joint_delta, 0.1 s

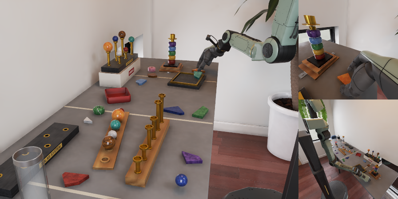R joints 66 2 92 14 -49 25, 385 -472 28, 50 4 -87, 9 -100 1, 34, tips 20 19 149, 19 93 150, 8 52 89, -13 48 79. Torso joints 768. Base. Camera 431 1057 452, 14 -91 -38, -99 -16 0

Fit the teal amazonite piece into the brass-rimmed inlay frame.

R500500482503517496501t500500500i500500500m500500500r500500499 B500500500
